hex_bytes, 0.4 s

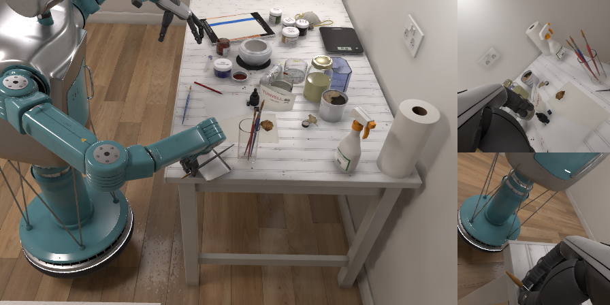R -84 930 848, 11 99 -6, -68 12 73, 2, tips 15 35 124, 22 51 126, 4 53 125. L -127 646 1139, 0 100 0, -100 0 0, 96, tips 15 12 123, 21 -106 124, 4 -106 125. Camera 950, 2 71 71, 100 -3 0

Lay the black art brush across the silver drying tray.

800800800800800800F3F7F279D81A80F8478157FF81F805800800800800800800000800800800800800800800800800
